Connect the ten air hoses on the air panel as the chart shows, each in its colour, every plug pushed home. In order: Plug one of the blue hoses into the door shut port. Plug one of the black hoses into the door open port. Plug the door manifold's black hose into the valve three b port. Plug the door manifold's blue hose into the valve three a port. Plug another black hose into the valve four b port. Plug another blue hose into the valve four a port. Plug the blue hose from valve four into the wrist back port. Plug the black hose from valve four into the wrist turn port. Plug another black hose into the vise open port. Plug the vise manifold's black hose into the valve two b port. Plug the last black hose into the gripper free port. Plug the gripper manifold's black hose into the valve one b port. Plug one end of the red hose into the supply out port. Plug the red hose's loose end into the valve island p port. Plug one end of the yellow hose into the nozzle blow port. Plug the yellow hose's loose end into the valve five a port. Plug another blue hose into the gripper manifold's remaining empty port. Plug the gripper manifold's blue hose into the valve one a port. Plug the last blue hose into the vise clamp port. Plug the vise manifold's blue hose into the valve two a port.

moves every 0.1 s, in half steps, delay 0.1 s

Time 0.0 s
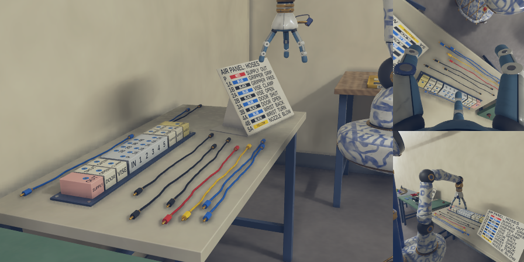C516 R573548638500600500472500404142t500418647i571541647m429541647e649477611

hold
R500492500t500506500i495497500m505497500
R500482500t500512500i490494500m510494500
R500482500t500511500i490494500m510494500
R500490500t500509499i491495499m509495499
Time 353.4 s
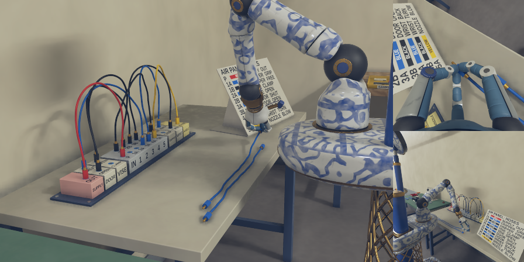C516 R557617662524572565466569436004t500492643i510502644m489502644e535500585

R485444499497514531500
R480446499496516534500
R474456495496516534500
R469464493494516534500
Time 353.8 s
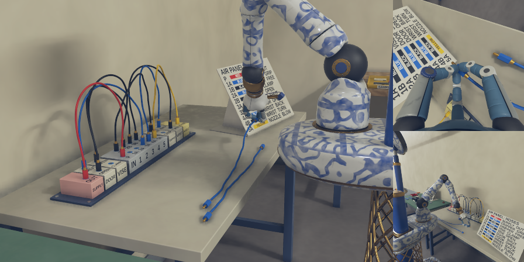C516 R552605661512578562443557440004t500492643i510502644m489502644e547486585

R461476489494516534500
R453488484494518534500
R448496482491518533500
R446498482491516531500
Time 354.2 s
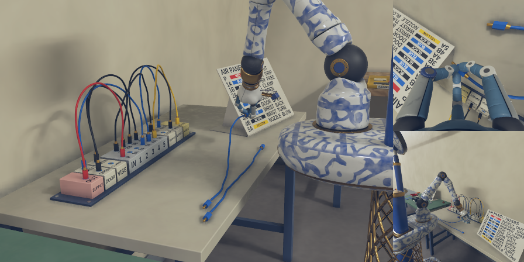C516 R543601658500582558424537447004t500492643i510502644m489502644e556479585

R445498480490516534500
R445498480490518534500
R447498480489518532500
R445500480486516531500
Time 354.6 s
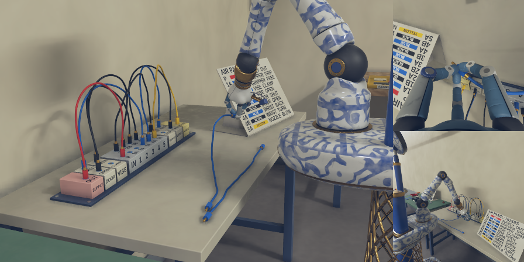C516 R531601654487584553411513456004t500492643i510502644m489502644e562478588

R445500480486516531500
R445500480487518533500
R446498482484518532500
R447498484484516532500
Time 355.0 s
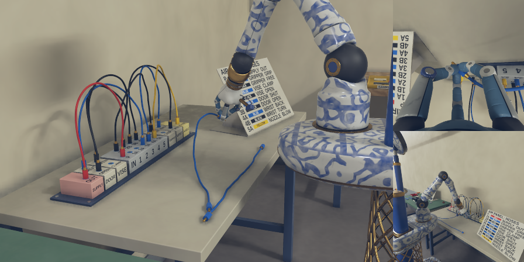C516 R518601650474584547406488469004t500492643i510502644m489502644e567478594

R446500489484516530500
R445500496482516531500e524522544
R444500505482516531500e525528548
R444502511482516531500e527536554
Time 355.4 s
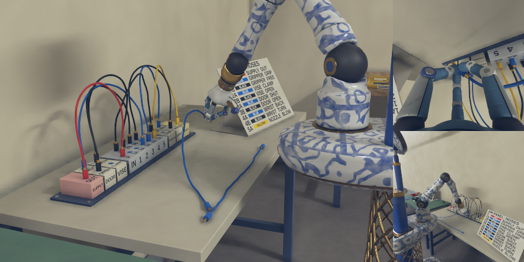C516 R506601648461582541408464484004t500492643i511502644m489502644e571481602

R446502515479516529500
R444502517479516529500
R445502519479516529500
R444502522479516529500
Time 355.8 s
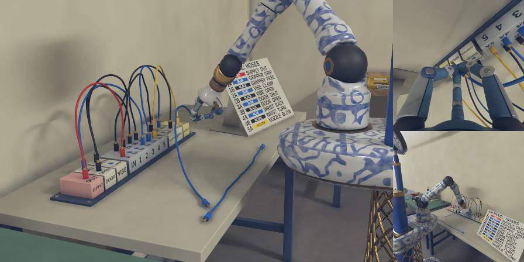C516 R494601651448578535417444503004t500492643i511502644m489502644e576489612

R445504519479514528500
R443506520478514526500
R443512520483510522500
R445518519487506516500
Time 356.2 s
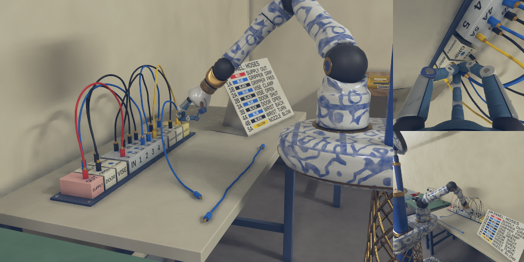C516 R481602655437572529430431521004t500493643i511502644m489502644e579501622

R448522520493504509500
R451522519498502505500
R459518516
R470512512
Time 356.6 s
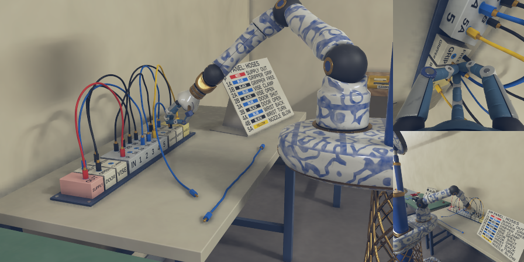C516 R470606659434570527435428527004t500493643i511502644m489502644e573510625

R483506506
R494502502
hold
hold
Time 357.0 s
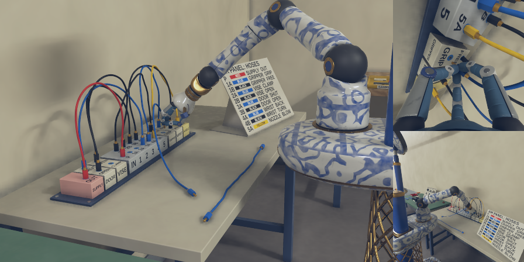C516 R467607660434570527436428526004t500493643i511502644m489502644e569513624

R500500500
hold
hold
hold
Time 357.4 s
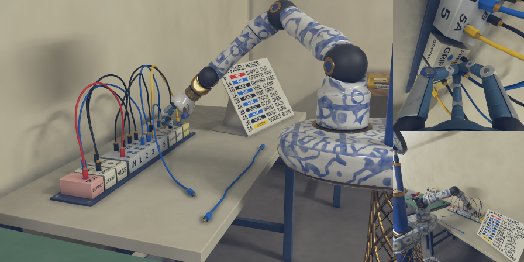C516 R467607660434570527436428526004t500493643i511502644m489502644e569513625

hold
R496506501501500504500e503514507
R493512503502500506500e514532518
R493514505503500507500e519540523
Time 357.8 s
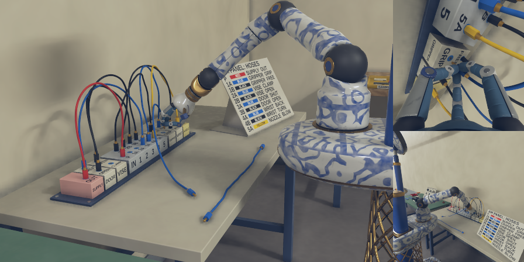C516 R466608660433568528437427526004t500493643i511502644m489502644e569514625

R493512505503500507500e516538520
R494508502e511526513
R498504501e507516508
R500504500e506508504
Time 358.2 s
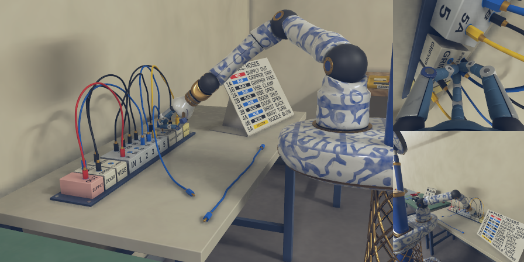C516 R465611661430566529439425525004t500493643i511502644m489502644e572521629

R503504501
R500506500
R500506500
R502506499
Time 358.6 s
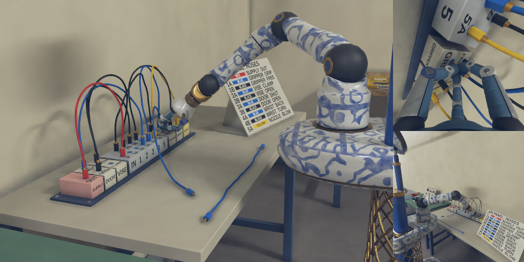C516 R465612661430566529439424525004t500493643i511502644m489502644e572522629

R504506499
R504504499
R505504496
hold
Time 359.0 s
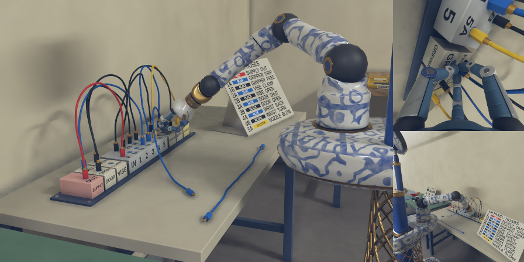C516 R465613661430565529439424525003t500493642i511503644m489503644e573524630

hold
R502500499
hold
hold
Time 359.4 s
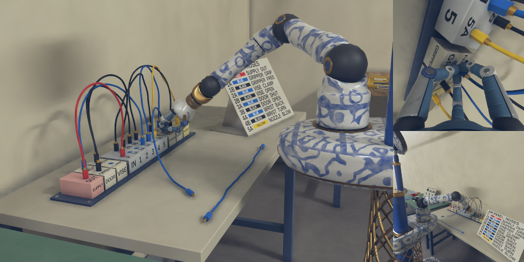C516 R466613661430565529439424525003t500494642i511503644m489503644e574524630

hold
Rt500515490i474488480m526488480
R504504499498500494500t500517488i471487477m529487477
R506506498496500489500i471487476m529487476
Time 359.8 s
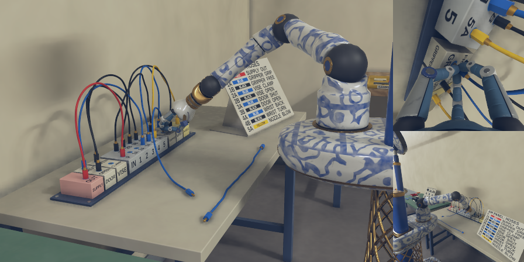C516 R466613661430566529439425525003t500494642i511503644m489502644e574524630

R506508498495500487500i471486476
R506510498495500487500
R506510498494502485500
R504512499494502485500
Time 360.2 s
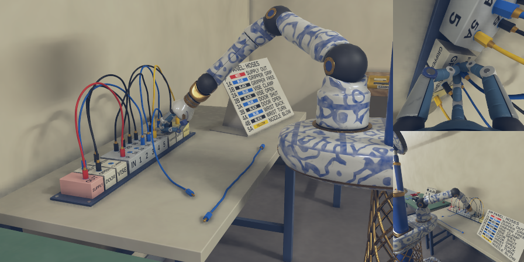C516 R466615661436572526433430527002t500496641i511503644m489503644e566517625

R502512499494500485500
R503514501495500487500i470485475
R502516499t500511492
R504516499
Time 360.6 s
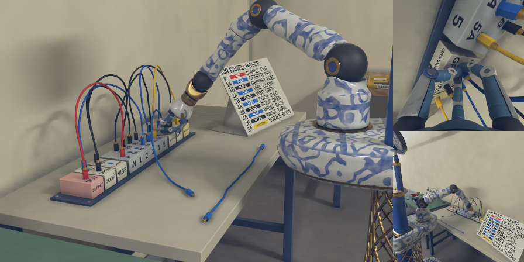C516 R466616661441577524428437529000t500500639i511504645m489504644e552511615

hold
hold
R504510499t500508494i473486478m527486478
R504506500496500495500t500497501i485493490m515493490
R504504500495500491500t500484507i501503500m499502500
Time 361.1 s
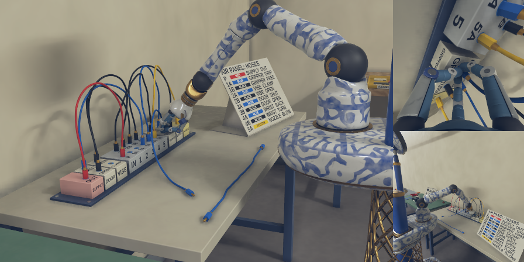C516 R466616661441577524428437529000t500500639i511505645m489505644e552511614

R501496502496500489500t500479508i507506502m492506502
R497490503495500487500i508507502m491507502
R495486504495500487500t500482506i508507502m492506502
R495486504495502487500t500484505i505506501m497502501
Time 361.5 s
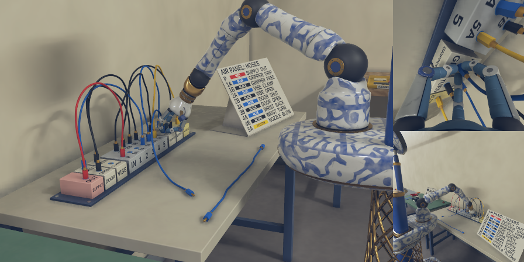C516 R466614661446582521424442531016t500488643i517508646m484509646e543509605

R497488503495502487500t500486505i501501501
R498492501t500489504i499499500m501499500
Ri498498500
hold
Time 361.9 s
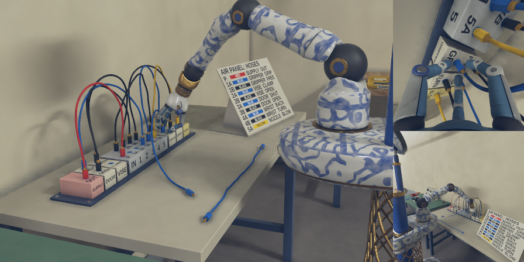C516 R465612661452586518420449533031t500476647i521513647m481511647e537510599

Rt500496501
Rt500497501
hold
R499502498t500502500i498499500m502499500
R499496498t500506498i494497498m505498498
R499488498t500512495i488493494m511494495
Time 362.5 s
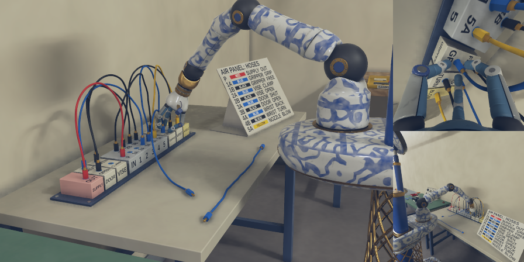C516 R465612661453586519420449533029t500475648i519511647m482510646e537510599

R502480499t500516493i482490490m516491491
R504476499t500499501i503501501m497502502
R514474497i508505504m491505505
R525472492i510508505m489507506
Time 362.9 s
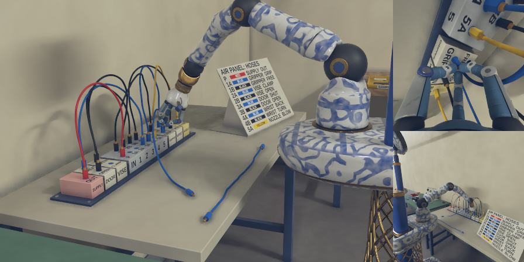C516 R466608661453586518420449533010t500486644i512505644m489506643e537508597

R539474485i505504502m496503502
R551476476i501501500
R559474469506502498500i499499499m501500499
R561472464510504498500
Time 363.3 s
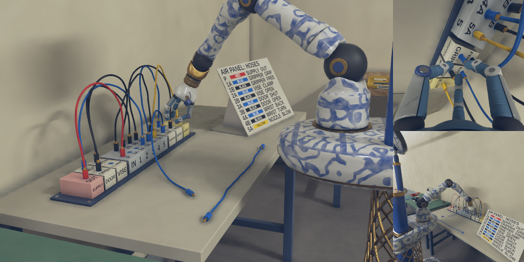C516 R475602657453586519421449533025t500480646i518511647m483511647e543498596

R552466456518506495500i499499500
R540464454526508494500
R529466448531508492500
R523472444533506491500e512462442
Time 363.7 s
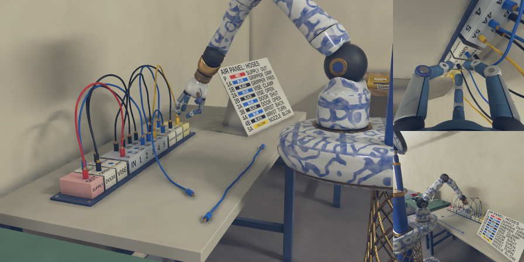C516 R486594648456583535421446528023t500480646i517510647m483510646e552484589

R512484437534504489500e489476433
R501492431536504488500
R496498429537506486500
R494500429535508484500
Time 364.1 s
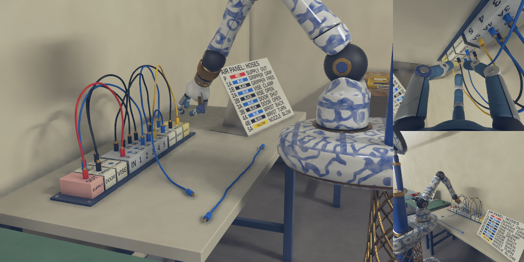C516 R488591635463574557418446517023t500480646i517510647m483510646e552478576

R493502432532510483500
R494502436530514482500
R493502438528516483500
R493502443526518484500
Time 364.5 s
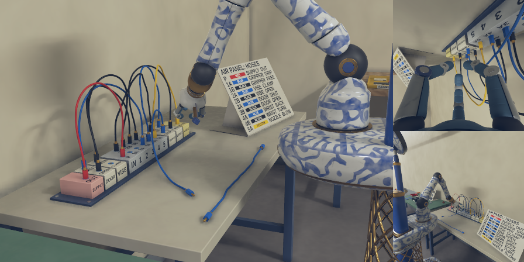C516 R487590621477562575413453513023t500480646i517510647m483510646e543481562

R492502445521520483500
R491502448518522485500
R492502452516522485500
R493502455513522489500
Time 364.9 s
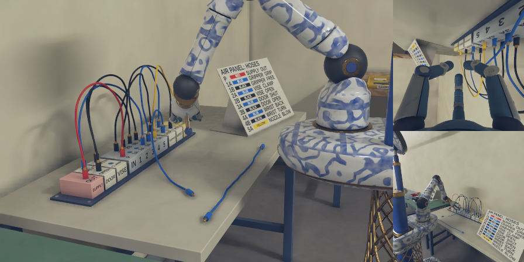C516 R486590610496552585410461519023t500480646i517510647m483510646e534489553

R494500457509524490500
R494500462503524490500
R493502466501524491500
R496500467500524494500
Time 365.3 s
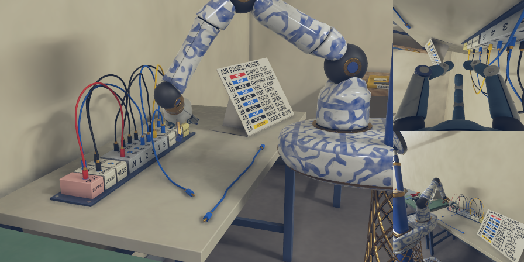C516 R486590601515548586412467534023t500480646i517510647m483510646e529497549

R496500467496524495500
R496498467492522495500
R496498467484520498500
R494498468478520500500
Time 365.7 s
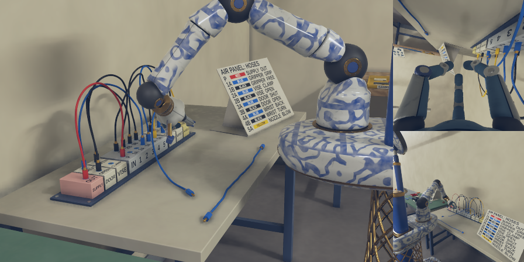C516 R485590593531551580417473550023t500480646i517510647m483510646e525503548

R496498467475518501500
R497498469473518502500
R499498468470516501500
R499498468468516501500
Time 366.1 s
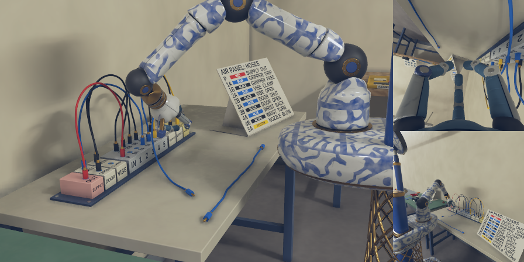C516 R485590585541565564425483564023t500480646i517510647m483510646e525502552

R496498467467514502500
R496496467467512504500
R499498468467512504500
R499498468467512502500
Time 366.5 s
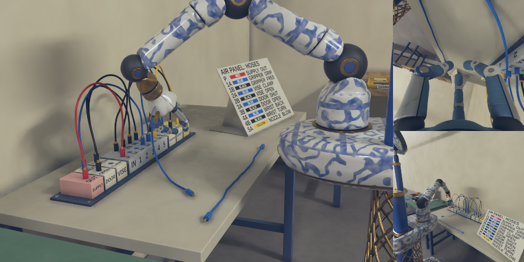C516 R484590577544579542432499573023t500480646i517510647m483510646e526500557

R497498469465512503500
R497500471465512503500
R499506475465514503500
R498514479467514502500
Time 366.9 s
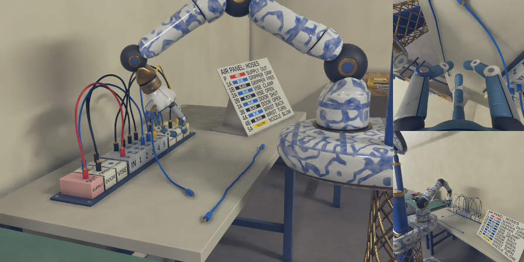C516 R484590570545587520438515577023t500480646i517510647m483510646e528499564

R498520484466514500500
R500524489468514500500
R502518495481508501500
R502506499494504500500
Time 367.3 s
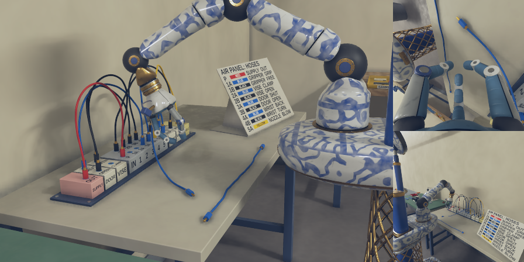C516 R483595566545589492446535577023t500480646i517510647m483510646e528503572

hold
hold
R500514496487506501500e501514525
R501526491472512500500
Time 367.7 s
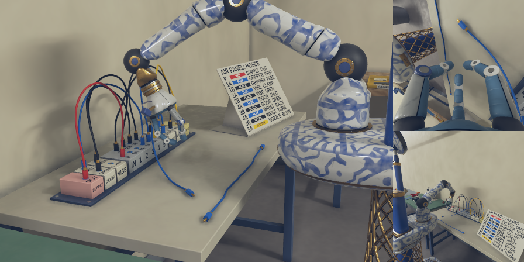C516 R483595565545589489447537577023t500480646i517510647m483510646e528503573

R500530496468514500500
R500530494468516501500
R501530491470518501500
R502530493470518501500
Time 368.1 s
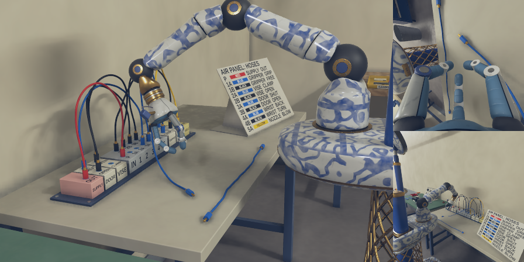C516 R483602563542583464455553572023t500480646i517510647m483510646e528510583

R502532493470516501500
R503534490473516502500
R505540490479512502500
R505544490485508499500
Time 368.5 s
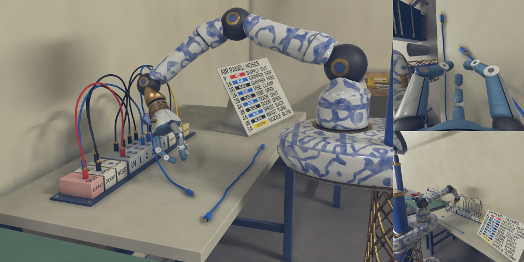C516 R483608560537575445462566565023t500480646i517510647m483510646e529517591

R505544490491504499500
R503538492
R503522497
hold
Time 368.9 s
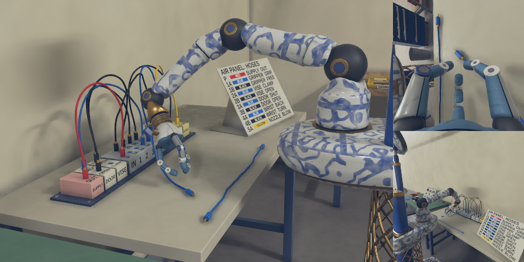C516 R484618558535570438464571561023t500480646i517510647m483510646e528525594

R500500500
hold
hold
R511508479500502500500
R522518457
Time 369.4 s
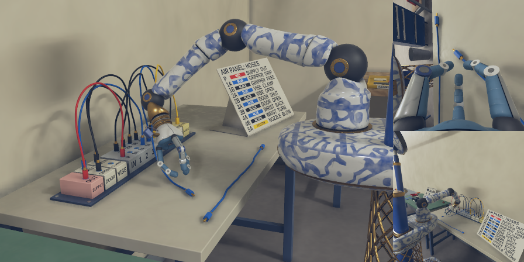C516 R484618558535571438464571561023t500480646i517510647m483510646e528526594

R526522451500502500500
R523524459
R515526473
R509528486
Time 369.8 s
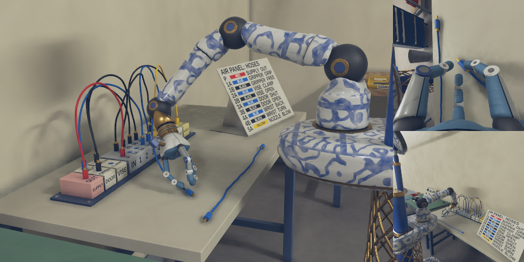C516 R489624548534571438465571561023t500480646i517510647m483510646e527524593

R502528495
R501524497
R500514500
Rm499502501
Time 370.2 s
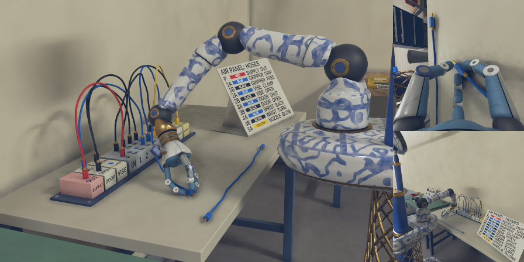C516 R490628547534571438465571561021t500480646i517507646m484507645e526527592

Ri501504501m499504502
Ri501506501
Rt500502500i498504501m500504502
R501506497t500505500i496502501m503502502
Rm503501501
Rt500505500i496501501m504501501
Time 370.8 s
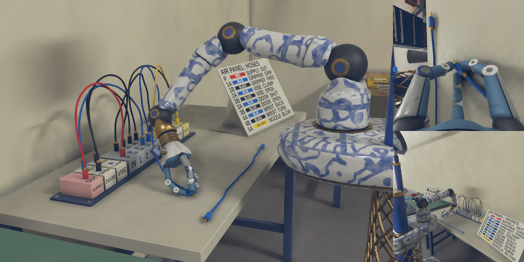C516 R490629547534571438465571561016t500484646i515505646m485505646e526528592

Rt500501500i499503500m501503500
Rt500505497i492499496m508499496
Rt500513492i482494489m518494489
R502504499t500520488i473488482m527489482
Ri473489482m527489482
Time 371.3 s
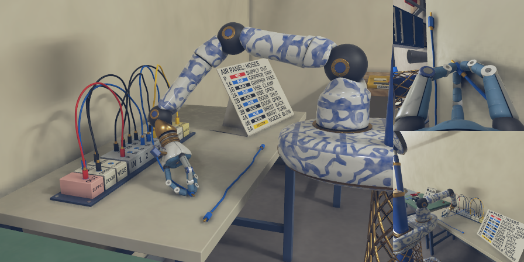C516 R490629547534571438465571561010t500488645i513504645m487503645e526528592

Rt500514492i478493486m522493486
Rt500514492i476492485m523492485
Ri476492484m524492484
Ri475492484
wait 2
R500502500
R500500500
R502498499i475493483m525492483
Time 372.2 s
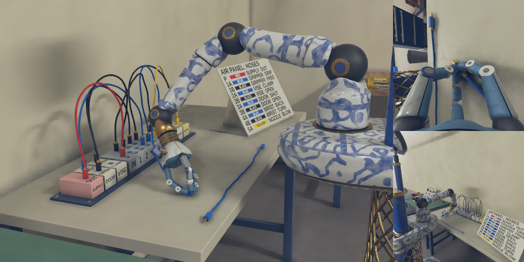C516 R490629547534570438465571561004t500492643i511501644m489501644e526528592

R502494499
R501478502t500513492i476491483m524491483
R499460503503500501500e511470506
R496452506505500507500t500512492e517454506
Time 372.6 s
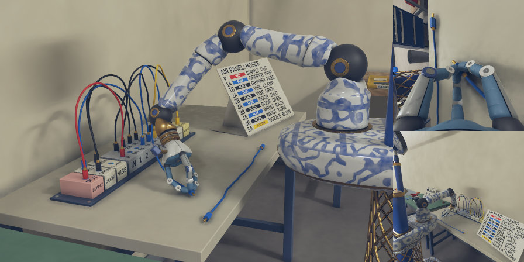C516 R490627547534571438465571561003t500494642i511502644m489502644e526526592

R494448511507498512500
R489450517510494520500
R485452523515492527500
R483454528518492530500
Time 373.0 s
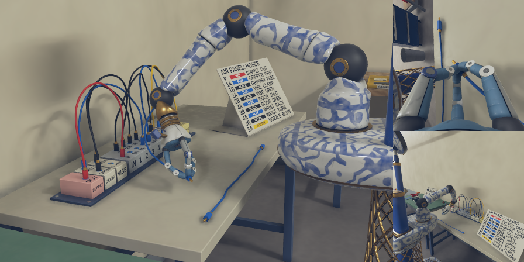C516 R488616549528577443458564565003t500494642i511502644m489502644e531514593

R483456528518492530500
R482458526518492530500
R482460526520492531500
R481464529522492530500
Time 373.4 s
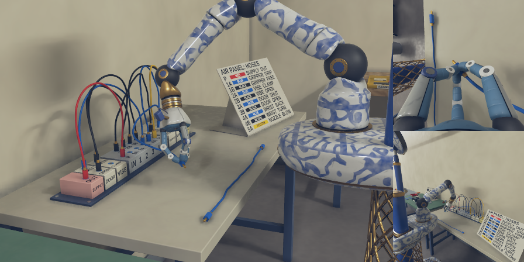C516 R484607555512588455441543569002t500495642i511502644m489502644e538499591

R481472533522490528500
R478482537522490528500
R475492540523490527500
R473496541523490527500
